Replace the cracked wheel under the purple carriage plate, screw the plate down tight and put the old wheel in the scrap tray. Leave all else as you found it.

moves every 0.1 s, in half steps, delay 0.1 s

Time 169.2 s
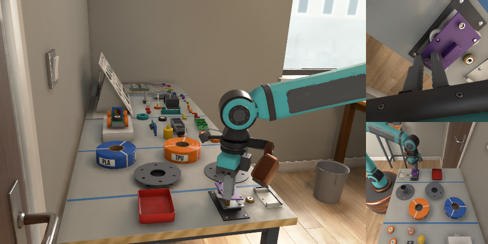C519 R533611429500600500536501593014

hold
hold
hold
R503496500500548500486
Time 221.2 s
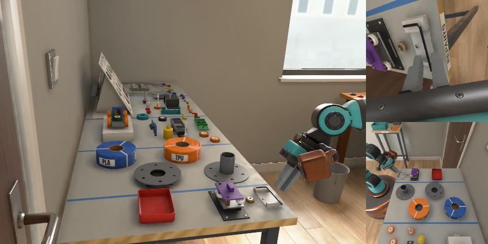C519 R571615446451586489584550518014

R484530494
R488520496
R492514499
R494508499
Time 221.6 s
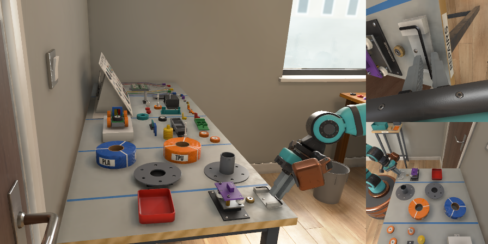C519 R568620445451586490585550518014

hold
hold
hold
R503498500500498500486
hold
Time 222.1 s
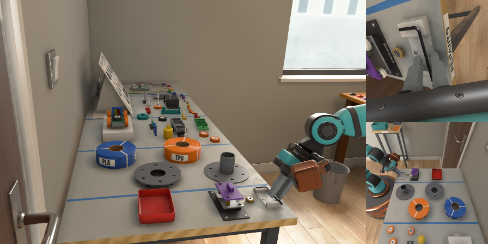C519 R568621445451586489584550518014

hold
hold
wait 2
R503490500500502497500
R504478499500506493500
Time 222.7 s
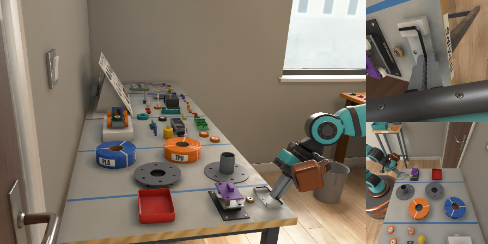C519 R568621445451586489584550519003

R498456494504518478500
R487436489505532459500
R466424483504546440500
R448420478502554430500
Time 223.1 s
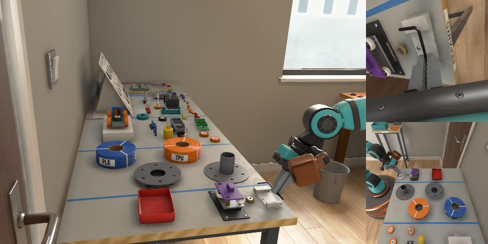C519 R568615444459591494590541512003

R430426474497558424500
R420434474493558424500
R411444472485558424500
R404454475479558426500
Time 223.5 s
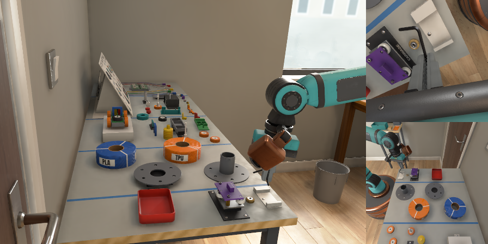C519 R558603440497600499598503483003

R399464479472558426500
R397472483465558429500
R397482490460558433500
R402492494457556440500
